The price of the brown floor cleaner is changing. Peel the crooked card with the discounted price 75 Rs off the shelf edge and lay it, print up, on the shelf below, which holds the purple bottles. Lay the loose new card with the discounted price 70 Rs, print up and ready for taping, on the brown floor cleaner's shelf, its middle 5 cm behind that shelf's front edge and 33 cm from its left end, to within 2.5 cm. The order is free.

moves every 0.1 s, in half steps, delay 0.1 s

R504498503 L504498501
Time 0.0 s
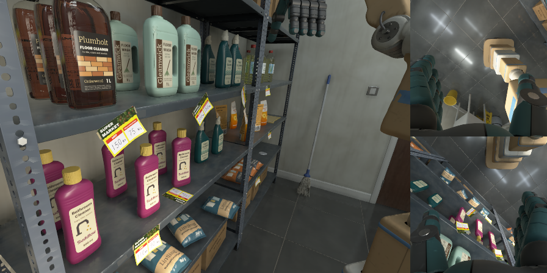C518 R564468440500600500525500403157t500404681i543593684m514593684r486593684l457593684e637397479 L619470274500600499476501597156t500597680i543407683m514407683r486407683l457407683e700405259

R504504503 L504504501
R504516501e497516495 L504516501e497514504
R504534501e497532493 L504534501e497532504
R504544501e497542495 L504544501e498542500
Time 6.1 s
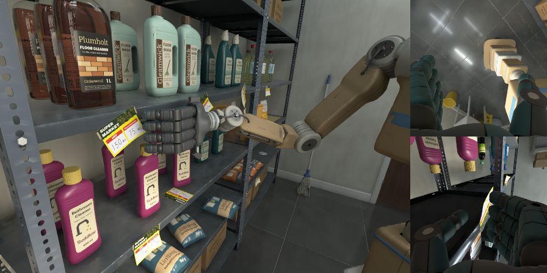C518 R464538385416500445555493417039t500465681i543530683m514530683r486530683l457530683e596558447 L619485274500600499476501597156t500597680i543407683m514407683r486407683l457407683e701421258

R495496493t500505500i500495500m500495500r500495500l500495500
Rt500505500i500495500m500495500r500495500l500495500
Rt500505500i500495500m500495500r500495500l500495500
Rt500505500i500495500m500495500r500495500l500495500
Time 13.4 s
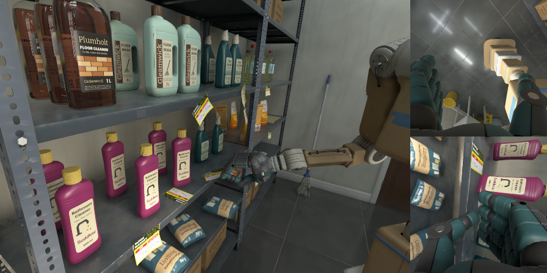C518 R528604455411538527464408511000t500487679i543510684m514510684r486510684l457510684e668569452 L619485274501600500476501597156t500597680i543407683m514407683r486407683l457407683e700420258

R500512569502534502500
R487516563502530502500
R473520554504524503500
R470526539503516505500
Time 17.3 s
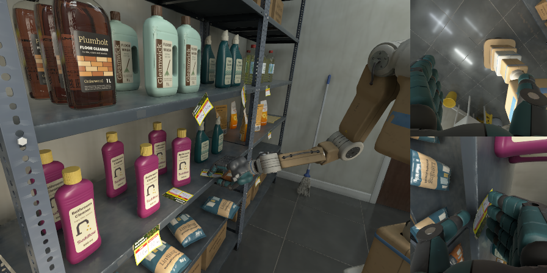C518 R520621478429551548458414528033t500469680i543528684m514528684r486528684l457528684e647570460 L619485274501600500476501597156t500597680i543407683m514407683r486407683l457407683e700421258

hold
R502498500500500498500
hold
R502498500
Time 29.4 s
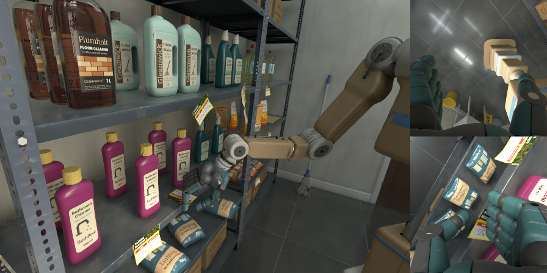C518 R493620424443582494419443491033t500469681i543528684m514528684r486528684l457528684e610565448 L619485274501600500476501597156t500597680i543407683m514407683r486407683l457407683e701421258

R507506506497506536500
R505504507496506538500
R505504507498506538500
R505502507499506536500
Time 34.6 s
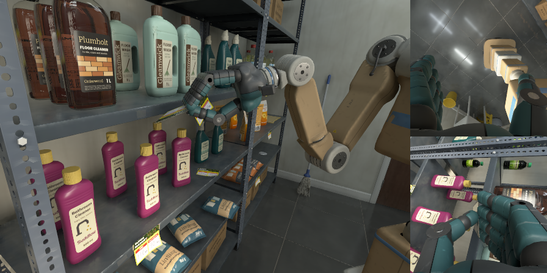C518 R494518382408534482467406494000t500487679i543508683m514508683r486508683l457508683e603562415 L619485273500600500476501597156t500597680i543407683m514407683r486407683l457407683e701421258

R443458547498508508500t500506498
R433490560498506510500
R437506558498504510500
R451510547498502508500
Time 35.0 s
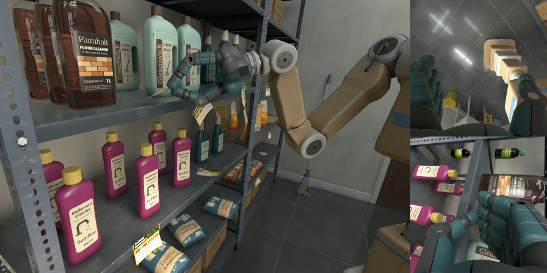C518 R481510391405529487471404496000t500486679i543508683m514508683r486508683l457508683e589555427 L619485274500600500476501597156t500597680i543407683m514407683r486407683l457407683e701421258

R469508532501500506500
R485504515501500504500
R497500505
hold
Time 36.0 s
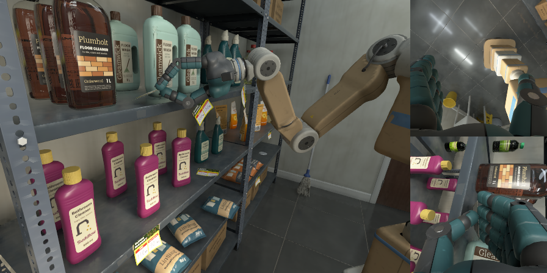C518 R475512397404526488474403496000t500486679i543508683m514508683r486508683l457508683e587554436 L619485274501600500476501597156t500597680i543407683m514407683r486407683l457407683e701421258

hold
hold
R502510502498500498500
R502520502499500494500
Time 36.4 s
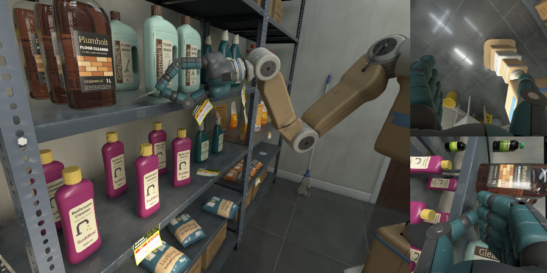C518 R475512397404526488474403497000t500486679i543508683m514508683r486508683l457508683e587554436 L619485274501600500476501597156t500597680i543407683m514407683r486407683l457407683e701421258

R501526504501500494500
R504526503501500494500
R504526503501500494500
R502520502501500494500
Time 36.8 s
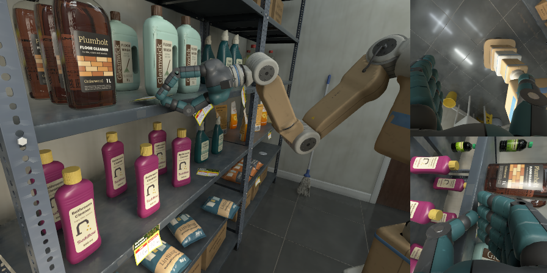C518 R475518397405530488470405496000t500486679i543508683m514508683r486508683l457508683e589555436 L619485274501600500476501597156t500597680i543407683m514407683r486407683l457407683e701421258

R502512502
R502502502498500498500
hold
R501498504
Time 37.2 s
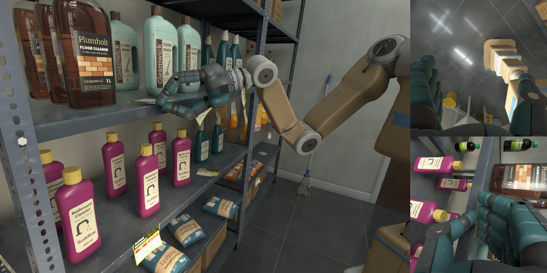C518 R475521397406532488468405496000t500485680i543508683m514508683r486508683l457508683e590556435 L619485274501600500476501597156t500597680i543407683m514407683r486407683l457407683e701421258

Rt500506498r500497499l500497499
Rt500502500i500499500m500499500r500499500l500499500
Rt500499500i500501500m500501500r500501500l500501500
Rt500499500i500501500m500501500r500501500l500501500
Rt500498500i500502500m500502500r500502500l500502500
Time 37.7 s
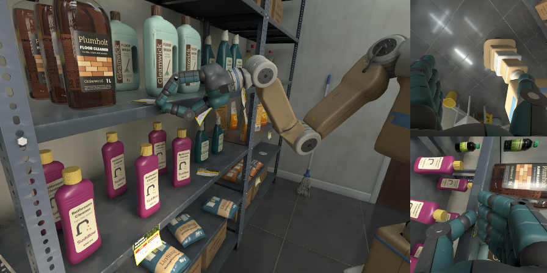C518 R475521397406533488468405496000t500484680i543509683m514509683r486509683l457509683e590556436 L619485274501600500476501597156t500597680i543407683m514407683r486407683l457407683e701421258

Rt500498500i500503500m500503500r500503500l500503500
Rt500494500i500508500m500508500r500508500l500507500
Rt500487499i500513500m500513500r500513500l500513500
Rt500481499i500515500m500515500r500515500l500515500
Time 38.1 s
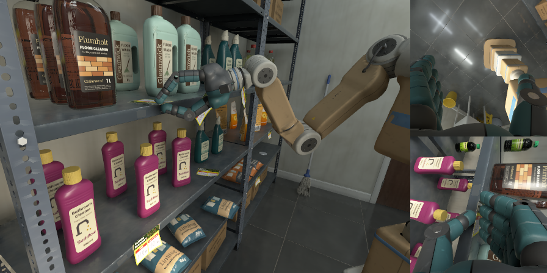C518 R475521397406533488468405496008t500480680i543514683m514514683r486514683l457514683e590555436 L619485274501600500476501597156t500597680i543407683m514407683r486407683l457407683e701421258

Rt500482499
Rt500485499
Rt500489499
Rt500494500
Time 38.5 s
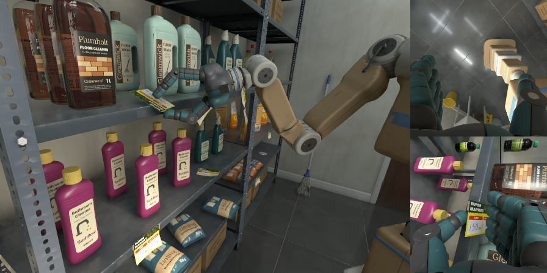C518 R475521397406533488468405496039t500463680i543527683m514527683r486527683l457527683e590555436 L619485274501600500476501597156t500597680i543407683m514407683r486407683l457407683e701421258

R501496504498500498500
R501498504499502496500t500501500
R499498504496502491500t500503500
R495500503494502489500t500504501
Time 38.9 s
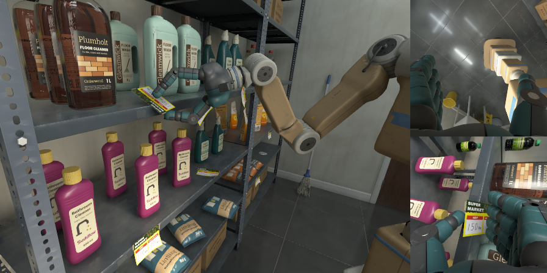C518 R474521397407535489465406497042t500459679i543527683m514527683r486527683l457527683e589555436 L619485274500600500476501597156t500597680i543407683m514407683r486407683l457407683e701421258

R495500505495502487500t500505501
R495500505493502486500t500505501
R493500505493502484500t500502500i500499500m500499500r500499500l500499500
R493500505493502484500t500504499i500498499m500498499r500498499l500498499
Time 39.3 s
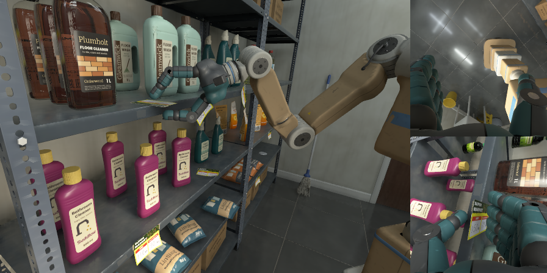C518 R473522397411544488456410502038t500464680i543527683m514527683r486527683l457527683e584551437 L619485274500600500476501597156t500597680i543407683m514407683r486407683l457407683e701421258

R494500507493502486500t500502500i500501500m500501500r500501500l500501500
R497500505493502486500t500501500i500501500m500501500r500501500l500501500
R497500505496502489500t500504499i500499500m500499500r500499500l500499500
R497498504497502493500t500508498i500496499m500496499r500496499l500496499
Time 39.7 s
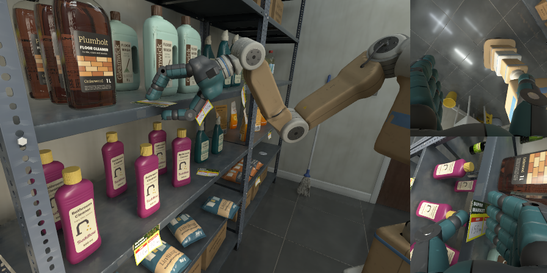C518 R471523398416553487446416508036t500466680i543527683m514527683r486527683l457527683e579545439 L619485274501600500476501597156t500597680i543407683m514407683r486407683l457407683e701421258

R499498504497500495500t500510497
Rt500500501i500502501m500502501r500502501l500502501
Rt500498502i500503501m500503501r500503501l500503501
Rt500497502l500504501
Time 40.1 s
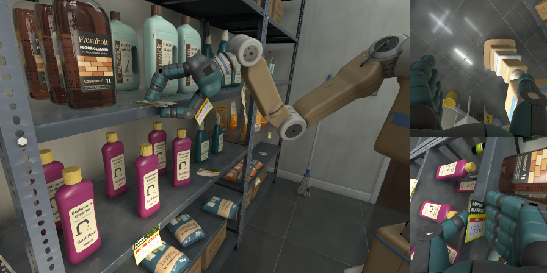C518 R471523398417555487444418509029t500471679i543526683m514526683r486526683l457526683e577543439 L619485274501600500476501597156t500597680i543407683m514407683r486407683l457407683e701421258

R504498501l500502500
R516496493l500501500
R528492483
R529482479
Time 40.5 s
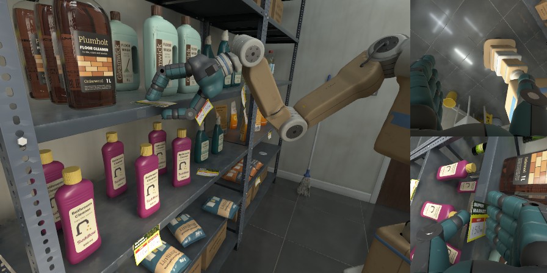C518 R473523397417555487444418509033t500469680i543527684m514527684r486527684l457527684e577544439 L619485274501600499476501597156t500597680i543407683m514407683r486407683l457407683e701421258

R520472484
R506468493
R491474504
R483484515
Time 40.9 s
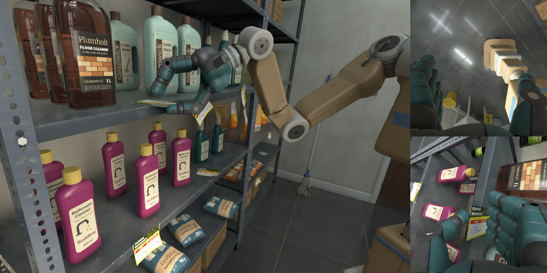C518 R476518393417555487444418509034t500468680i543527684m514527684r486527684l457527684e576543435 L619485273500600500476501597156t500597680i543407683m514407683r486407683l457407683e701421258

R480492518
R480498518
R485498513
R492496509
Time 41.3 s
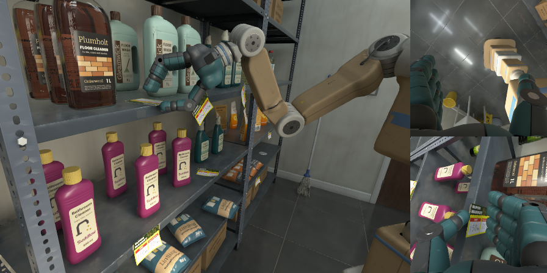C518 R471517396418555487444418509033t500468680i543527684m514527684r486527684l457527684e574540437 L619485274501600499476501597156t500597680i543407683m514407683r486407683l457407683e701421258

hold
hold
hold
hold
R518496493t500498500i500503500m500503500r500503500l500503500
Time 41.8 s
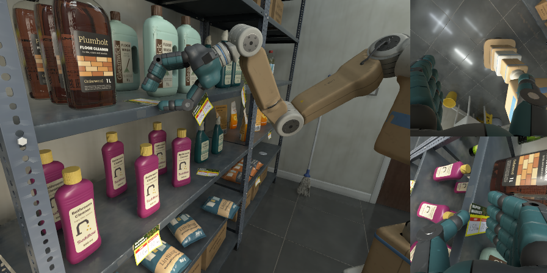C518 R470517397417555487444418509033t500468680i543527684m514527684r486527684l457527684e573539438 L619485274501600500476501597156t500597680i543407683m514407683r486407683l457407683e701421258

R536494483502496502500t500492500i500509500m500509500r500509500l500509500
R551490472505490505500t500487500i500514500m500514500r500514500l500514500
R560488465509486506500t500483500i500517500m500517500r500517500l500517500
R563486462512484509500t500481500i500518500m500518500r500518500l500518500
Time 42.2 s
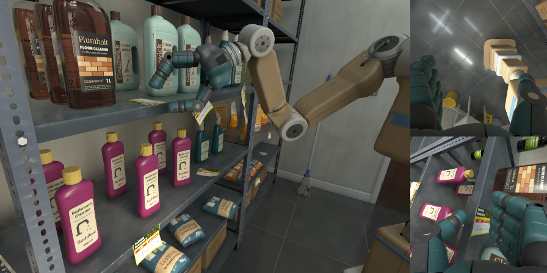C518 R478516392417553484446416504051t500461681i543538684m514538684r486538684l457538684e576543436 L619485274501600499476501597156t500597680i543407683m514407683r486407683l457407683e701421258

R559486463514482509500t500479500i500518500m500518500r500518500l500518500
R547488471512484509500t500479500i500518500m500518500r500518500l500518500
R535490479509488506500t500479500i500518500m500518500r500518500l500518500
R520496492504492503500t500479500i500519500m500519500r500519500l500519500
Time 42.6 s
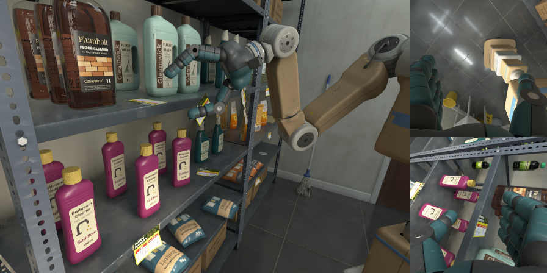C518 R489513384415549479452413489094t500440681i543560684m514560684r486560684l457560684e581549428 L619485273501600500476501597156t500597680i543407683m514407683r486407683l457407683e701421258

Rt500480499i500519499m500519499r500519499l500519499
R501496504500500500500t500479499i500513500m500513500r500513500l500513500
R502496502t500478499i500516500m500516500r500516500l500516500
Rt500483499i500509501m500509501r500509501l500509501
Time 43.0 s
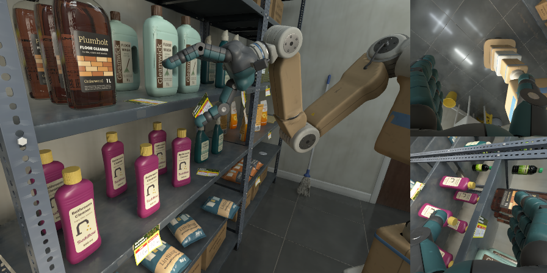C518 R491513383415548477453412487137t500418681i543580684m514580684r486580684l457580684e583550427 L619485274501600499476501597156t500597680i543407683m514407683r486407683l457407683e701421258

hold
Ri500506499m500506499r500506499l500506499
hold
R503496505
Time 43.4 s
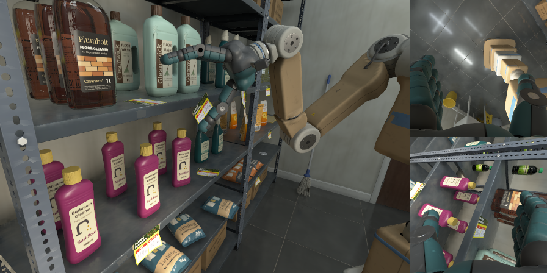C518 R491513383415548477453413487157t500404680i543590684m514590684r486590684l457590684e583550426 L619485273500600500476500597156t500597680i543407683m514407683r486407683l457407683e701421258

R504496503i500502500m500502500r500502500l500502500
hold
hold
hold
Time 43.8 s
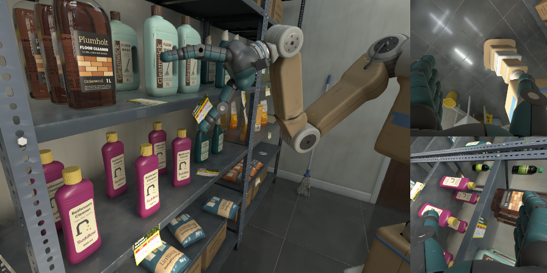C518 R491513383415548477453413487157t500404680i543593684m514593684r486593684l457593684e583550426 L619485274501600500476501597156t500597680i543407683m514407683r486407683l457407683e701421258

hold
hold
hold
hold
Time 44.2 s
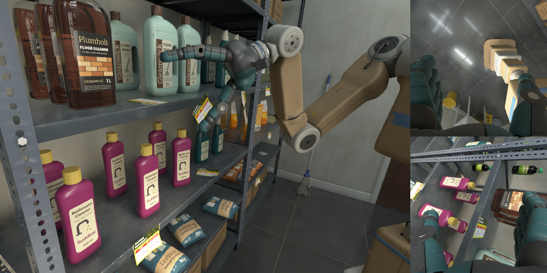C518 R491513383415548477453413487157t500404680i543593684m514593684r486593684l457593684e583550426 L619485274501600500476501597156t500597680i543407683m514407683r486407683l457407683e701421258

hold
hold
hold
hold
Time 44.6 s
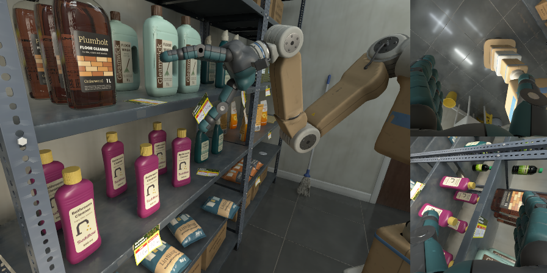C518 R491513383415548477453413487157t500404680i543593684m514593684r486593684l457593684e583550426 L619485274501600500476501597156t500597680i543407683m514407683r486407683l457407683e701421258

done
